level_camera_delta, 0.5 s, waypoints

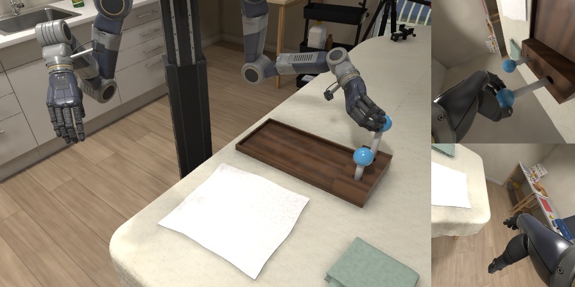R -379 476 747, 0 100 0, 25 0 -97, 96, tips 15 -12 123, 21 106 124, 4 106 125, -13 107 122, -28 104 102. L 432 533 791, 71 39 -59, 64 0 76, 45, tips 15 -17 124, 21 -76 126, 4 -76 126, -12 -69 122, -27 -71 110. Base. Camera 717, -3 60 80, 100 5 0

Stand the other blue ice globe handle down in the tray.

R500500500500500500500 L500540501500500500485t501480496i499513498m501508498l500500500 B500500500
